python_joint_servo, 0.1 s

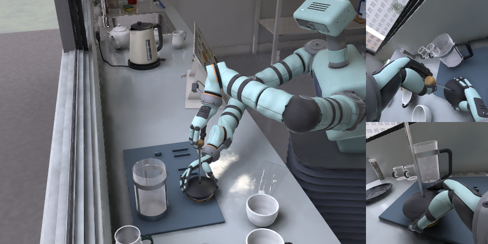R joints 95 -6 -80 46 46 -17 109, 537 345 40, -19 81 -55, 96 27 8, 81, tips 13 -13 101, 18 89 104, 4 90 105. L joints 121 82 -91 107 126 -131 160, 539 344 213, 0 0 -100, -38 -92 0, 21, tips 12 -21 104, 20 -54 106, 5 -56 105. Torso joints 150. Base. Camera 461 1330 889, 11 -85 -52, -99 -11 -2
right.servo_j([1.658, -0.107, -1.393, 0.798, 0.811, -0.288, 1.898])
right.gripper.move(0.081)
right.move_thumb(0.013, -0.013, 0.101)
right.move_index(0.018, 0.089, 0.104)
right.move_middle(0.004, 0.090, 0.105)
left.servo_j([2.105, 1.425, -1.595, 1.870, 2.197, -2.286, 2.798])
left.gripper.move(0.021)
left.move_thumb(0.012, -0.021, 0.104)
left.move_index(0.020, -0.054, 0.106)
left.move_middle(0.005, -0.056, 0.105)
torso.move(0.150)
base.move(0.000, 0.000, 0.000)

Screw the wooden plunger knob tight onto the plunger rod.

right.servo_j([1.661, -0.108, -1.398, 0.795, 0.819, -0.288, 1.896])
right.gripper.move(0.075)
right.move_thumb(0.012, -0.011, 0.101)
right.move_index(0.016, 0.084, 0.105)
right.move_middle(0.005, 0.085, 0.106)
left.servo_j([1.984, 1.514, -1.438, 1.954, 2.016, -2.109, 2.433])
left.gripper.move(0.004)
left.move_thumb(0.014, -0.033, 0.102)
left.move_index(0.019, -0.049, 0.104)
left.move_middle(0.005, -0.050, 0.104)
